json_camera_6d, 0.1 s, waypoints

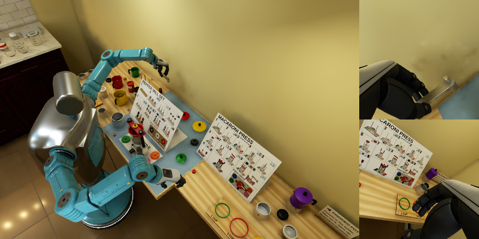R -34 271 931, 1 67 74, 99 -13 11, 36, tips 15 21 125, 24 72 126, 7 73 125. L -111 -311 1558, 1 67 75, -75 50 -43, 11, tips 15 -34 124, 24 -59 126, 7 -60 125. Base. Camera 1199, 0 -67 -75
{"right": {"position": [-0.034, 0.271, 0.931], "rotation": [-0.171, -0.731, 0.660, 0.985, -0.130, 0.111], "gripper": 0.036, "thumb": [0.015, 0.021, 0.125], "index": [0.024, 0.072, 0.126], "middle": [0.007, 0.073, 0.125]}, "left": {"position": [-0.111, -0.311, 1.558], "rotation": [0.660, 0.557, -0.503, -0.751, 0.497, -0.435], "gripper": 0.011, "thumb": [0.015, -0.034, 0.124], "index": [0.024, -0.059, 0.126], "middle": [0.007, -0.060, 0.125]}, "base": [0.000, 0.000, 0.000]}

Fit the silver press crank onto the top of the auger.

{"right": {"position": [-0.034, 0.271, 0.931], "rotation": [-0.161, -0.732, 0.662, 0.987, -0.123, 0.105], "gripper": 0.036, "thumb": [0.015, 0.022, 0.125], "index": [0.024, 0.071, 0.126], "middle": [0.007, 0.073, 0.125]}, "left": {"position": [-0.121, -0.306, 1.504], "rotation": [0.660, 0.558, -0.502, -0.751, 0.496, -0.436], "gripper": 0.000, "thumb": [0.017, -0.047, 0.120], "index": [0.022, -0.052, 0.124], "middle": [0.006, -0.055, 0.123]}, "base": [0.000, 0.000, 0.000]}
